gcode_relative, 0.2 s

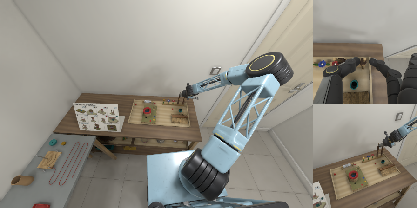R 785 -210 184, 58 -18 -80, -23 -97 6, 24, tips 0 -25 176, 30 124 157, 0 22 178, -30 124 157. Camera 17 195 996, 64 -7 -77, -10 -99 0

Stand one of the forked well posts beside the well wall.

G91 G1 X0.6 Y0.5 Z-1.4 A0.0 B0.0 C0.0 S15.7
M100 (thumb) 0.0 2.6 0.0
M100 (middle) 0.0 -2.7 0.0
